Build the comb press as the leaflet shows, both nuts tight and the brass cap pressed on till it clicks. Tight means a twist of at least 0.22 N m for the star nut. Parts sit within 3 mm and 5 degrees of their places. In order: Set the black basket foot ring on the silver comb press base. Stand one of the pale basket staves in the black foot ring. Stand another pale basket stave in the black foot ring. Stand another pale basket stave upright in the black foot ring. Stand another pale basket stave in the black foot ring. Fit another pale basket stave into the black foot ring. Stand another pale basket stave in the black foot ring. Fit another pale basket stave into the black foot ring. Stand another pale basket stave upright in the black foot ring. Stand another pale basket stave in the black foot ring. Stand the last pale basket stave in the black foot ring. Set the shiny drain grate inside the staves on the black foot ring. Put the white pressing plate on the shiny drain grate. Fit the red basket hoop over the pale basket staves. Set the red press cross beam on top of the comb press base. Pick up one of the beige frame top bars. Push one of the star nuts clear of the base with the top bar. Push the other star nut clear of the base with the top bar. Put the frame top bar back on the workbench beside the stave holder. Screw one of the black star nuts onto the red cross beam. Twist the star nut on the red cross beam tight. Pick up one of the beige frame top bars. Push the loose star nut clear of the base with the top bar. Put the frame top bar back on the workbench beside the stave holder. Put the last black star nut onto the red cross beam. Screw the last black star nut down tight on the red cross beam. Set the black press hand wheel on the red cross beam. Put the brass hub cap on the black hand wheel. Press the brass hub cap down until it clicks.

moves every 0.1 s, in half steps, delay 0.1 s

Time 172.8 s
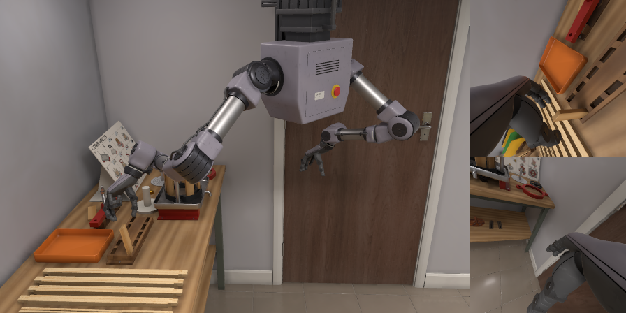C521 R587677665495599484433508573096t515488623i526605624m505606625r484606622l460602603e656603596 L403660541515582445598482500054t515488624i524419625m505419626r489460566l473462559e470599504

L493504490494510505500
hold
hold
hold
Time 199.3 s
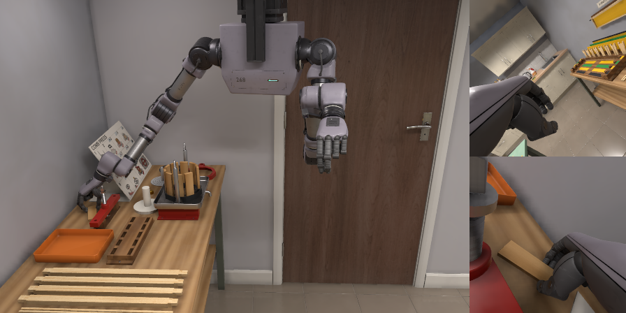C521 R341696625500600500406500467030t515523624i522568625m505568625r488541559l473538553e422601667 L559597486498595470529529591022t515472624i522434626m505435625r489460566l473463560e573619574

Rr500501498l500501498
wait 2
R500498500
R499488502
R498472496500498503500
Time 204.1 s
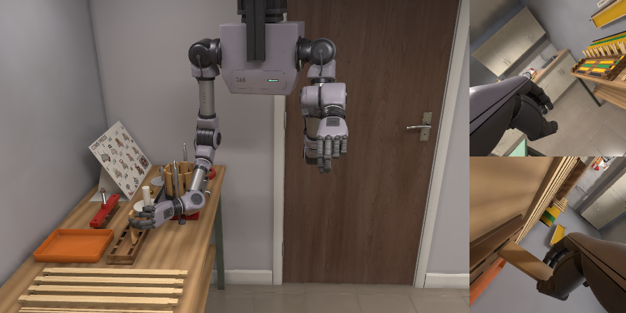C521 R410668549400500506494499400030t515523624i522568625m505568625r488543555l472540551e471624638 L559597487498595470529529591022t515472624i522434626m505435625r489460566l473463560e573619574

R500512500
R502512501
R502512501
R500512500
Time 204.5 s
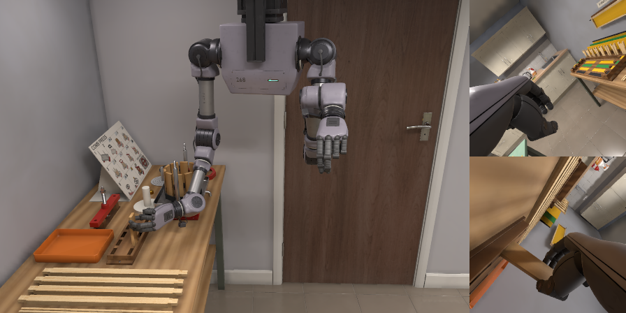C521 R410671549400499506494499400030t516523624i522568625m505568625r488543555l472540551e471624637 L559597487498596470529529591022t515472624i522434626m505435625r489460566l473463560e573619574

R498512499
R498510499
R500512500
R500512500
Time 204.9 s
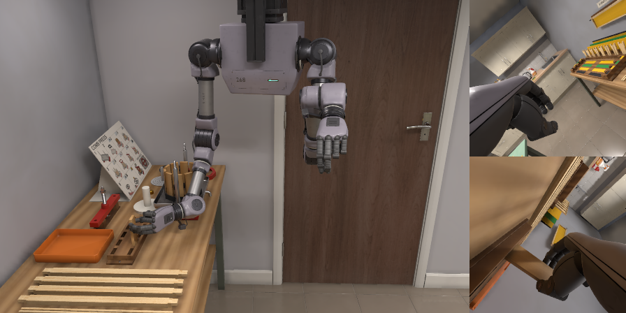C521 R409673549400499506494499400030t516523624i522568625m505568625r488543555l472540551e470624635 L559597487498595470529529591022t515472624i522434626m505435625r489460566l473463560e573619574

R500512500
R500512500
R502498501
hold
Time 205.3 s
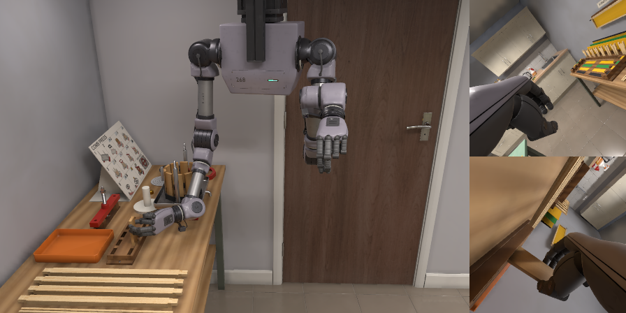C521 R409674549400499506494498400030t514523624i522568625m505568625r488543555l472540551e469624633 L559597486498595470529529591022t515472624i522434626m505435625r489460566l473463560e573619574

hold
hold
hold
hold
Rt502520495i499490497m500491497
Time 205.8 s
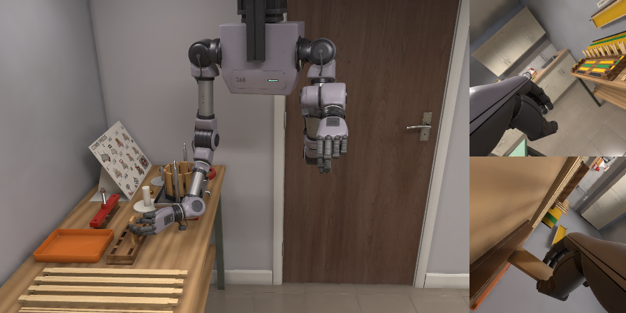C521 R409674549400500506494499400030t515523624i522568625m505568625r488543555l472540551e470624634 L559597487498596470529529591022t515472624i522434626m505435625r489460566l473463560e573619574

R500498500t500503500i500498500m500498500
Rt500499500i500501500m500501500
hold
Rt500500499i500501500m500501500
Ri500501500m500501500
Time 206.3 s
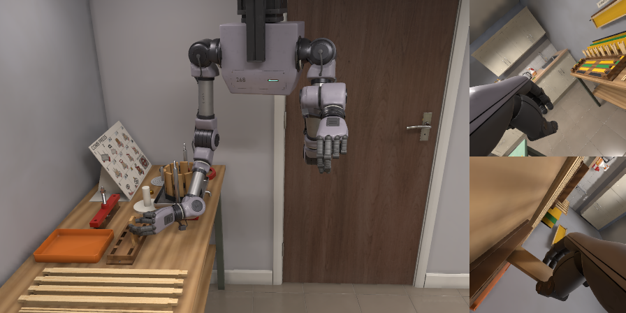C521 R409674549400500506494499400034t515521624i522570626m505570625r488543555l472540551e470624634 L559597486498595470529529591022t515472624i522434626m505435625r489460566l473463560e573619574

R500492500t500497500i500504500m500504500
R500482500t500494500i501508500m500507500r500498504l500499503
R502468501498502499500t500491500i501510500m500510500r500499505l501498505
R503460500494504495500t500494500r500500507l501498506
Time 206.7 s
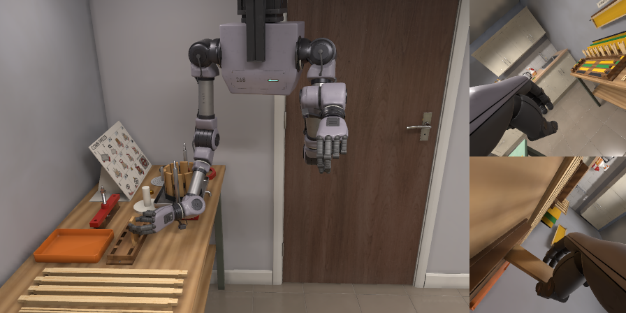C521 R409672549400499506494499400038t515519624i523572626m505572625r488543555l472540551e470624636 L559597486498595470529529591022t515472624i522434626m505435625r489460566l473463560e573619574

R502460497487510488500r500499506
R502468497479518482500r500499505l500499503
R502476497472524477500r500499503l500500502
R503482500468526473500r500499502
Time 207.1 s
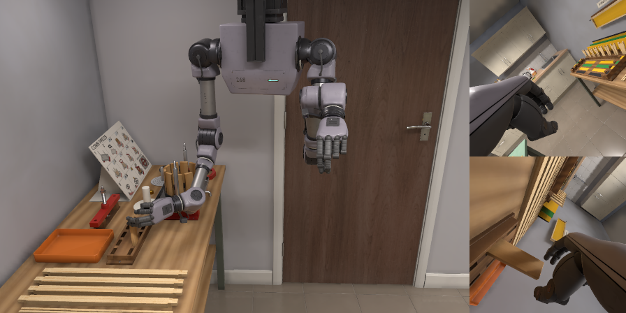C521 R410665549401506511488493401054t515512624i524581626m505581625r489541563l473538557e474624637 L559597487498596470529529591022t515472624i522434626m505435625r489460566l473463560e573619574

R499486502468526473500l500500501
R498488503468528473500
R496490505468528473500
R496490505468528473500
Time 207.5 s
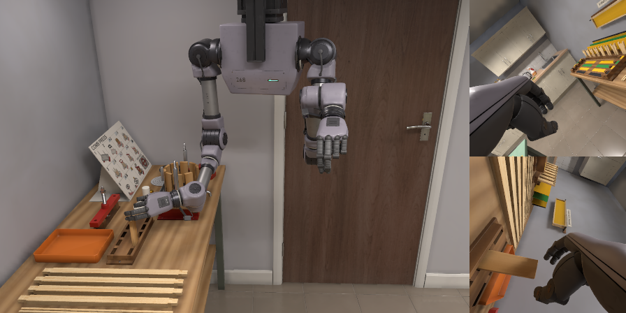C521 R410662550409532527464473411054t515512624i524581626m505581625r489540566l473538559e479624633 L559597487498595470529529591022t515472624i522434626m505435625r489460566l473463560e573619574

R496492505470528473500
R496494505469530471500
R495496506470530473500
R496494505470530473500
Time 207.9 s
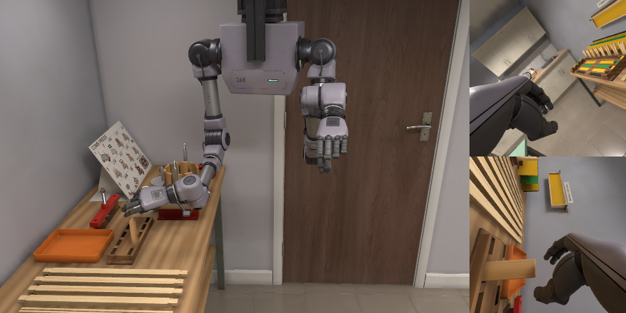C521 R410662552425557534441464428054t515512624i524581626m505581625r489540566l473537559e481623629 L559597486498595470529529591022t515472624i522434626m505435625r489460566l473463560e573619574

R496494505469530471500
R496496505469530471500
R495496504470530473500
R494496501470530473500
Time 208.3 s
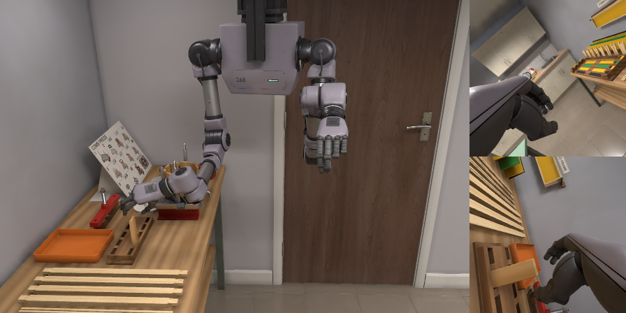C521 R410662553446578532420464451054t515512624i524581626m505581625r489540566l473537559e481623626 L559597487498595470529529591022t515472624i522434626m505435625r489460566l473463560e573619574

R493494500472528471500
R491494498472528471500
R491494496472530471500
R488496496470530470500
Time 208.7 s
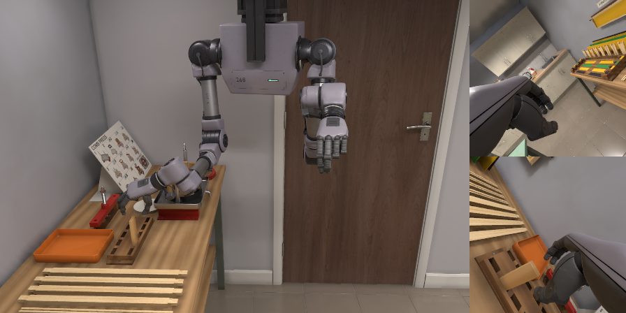C521 R409661552470593522406475477054t515512624i524581626m505581625r489540566l473537559e478623623 L559597487497595470529529591022t515472624i522434626m505435625r489460566l473463560e573619574

R485496494472528471500
R485496494475524474500
R490498493481520478500
R494498495486514485500
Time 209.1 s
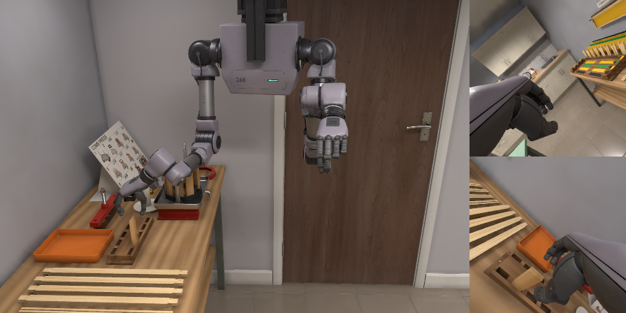C521 R407661551493600506400493500054t515512624i524581626m505581625r489540566l473537559e471623621 L559597486497595470529529591022t515472624i522434626m505435625r489460566l473463560e573619574

hold
hold
R500500500500500500500
hold
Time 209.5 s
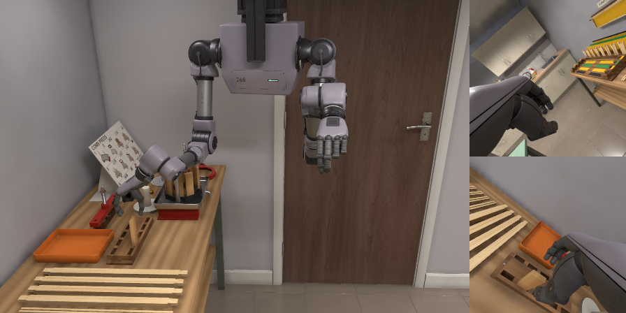C521 R407661550500600500400500506054t515512624i524581626m505581625r489540566l473537559e468623621 L559597486498595470529529591022t515472624i522434626m505435625r489460566l473463560e573619574

Rt500502500i500498500m500498500
R500504500t500506500i500495500m500495500
R500510500500502500500m500495500
R500514500i500495500m500495500
R501516498500502500500t500504500i499494500m500495500
R501516498i499494500m500495500
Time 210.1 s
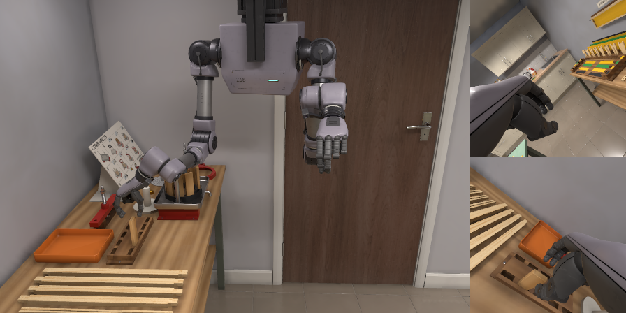C521 R407662550500600500400500507045t515517624i523577626m505577625r489540566l473537559e468623621 L559597487498595470529529591022t515472624i522434626m505435625r489460566l473463560e573619574

R500518500500502500500t500504500i499494500m500495500
R500518500502504501500t500504500i499494500m500495500
R500518500t500504500i499494500m500495500
R501516498499502502500t500504500i499494500m500495500
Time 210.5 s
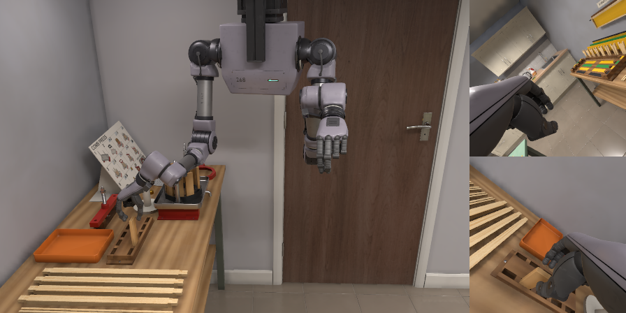C521 R407666550500600501400500509033t515521624i522568626m505570625r489540566l473537559e468623621 L559597487498596470529529591022t515472624i522434626m505435625r489460566l473463560e573619574

R500516500500502500500t500504500i499493500m500495500
R500514500500502500500t500504500i499493499m500495500
R500510497t500504500i499493499m500495500
Rt500504500i499494500m500495500
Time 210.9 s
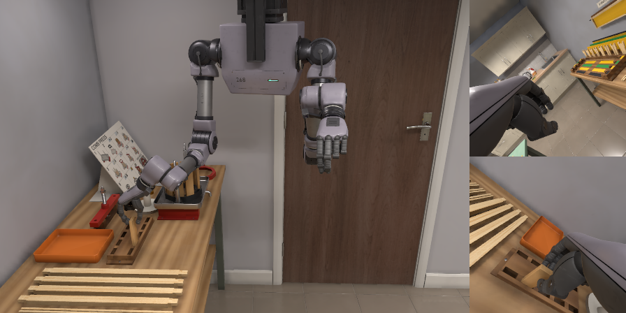C521 R407669549499600500401499511021t515526624i522560626m505563625r489540566l473537559e468622620 L559597486498595470529529591022t515472624i522434626m505435625r489460566l473463560e573619574

Rt500504500m500495500
Rt500505500i500495500m500495500
Rt500505500m500494500
Rt499500500i500498499m500494500
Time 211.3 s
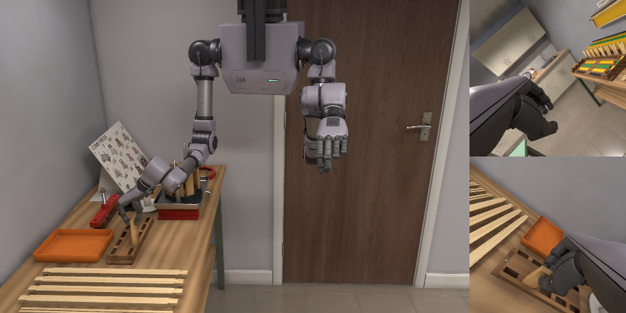C521 R407670549499600500401499511010t515530624i521554626m505557626r489540566l473537559e468622620 L559597487498595470529529591022t515472624i522434626m505435625r489460566l473463560e573619574

Rt500506498i500495498m500498498
Rt502519494i499490496m500494496r500501498l500500498
Rt504530488i499486494m500490493r500500497
R500492500t504532487i499483493m500487493r500500497l500500497
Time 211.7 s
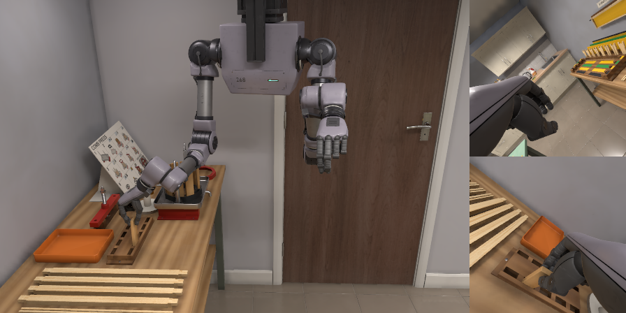C521 R407670549499600500401499511007t515531624i521553625m505554625r489540566l473537559e468622620 L559597487498595470529529591022t515472624i522434626m505435625r489460566l473463560e573619574

R502480501r500500497
R508462499501500498500i499482492r500500497l500500498
R517448500502500494500r500500497l500500498
R533436500503496490500r500500497l500500498
